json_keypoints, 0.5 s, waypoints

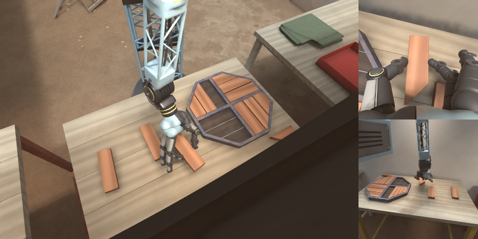R 746 -12 876, 59 25 -77, 42 -91 3, 49, tips 0 -37 175, 30 104 171, 0 35 177, -30 103 173. Base. Camera 983 -105 1586, -47 12 -88, 22 97 1
{"arm": {"points": [674.4, -41.8, 967.6, 731.4, 19.1, 874.6, 760.2, -43.7, 876.9], "thumb": [0.0, -37.5, 175.3], "index": [30.3, 104.3, 171.5], "middle": [0.0, 34.9, 177.4], "ring": [-30.3, 102.6, 173.1]}, "base": [0.0, 0.0, 0.000]}

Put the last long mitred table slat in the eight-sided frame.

{"arm": {"points": [674.8, -41.3, 975.7, 734.2, 13.5, 883.0, 757.3, -35.6, 884.7], "thumb": [0.0, -11.2, 167.3], "index": [30.3, 95.5, 176.3], "middle": [0.0, -4.2, 163.3], "ring": [-30.3, 98.0, 175.4]}, "base": [0.4, 0.0, -0.001]}
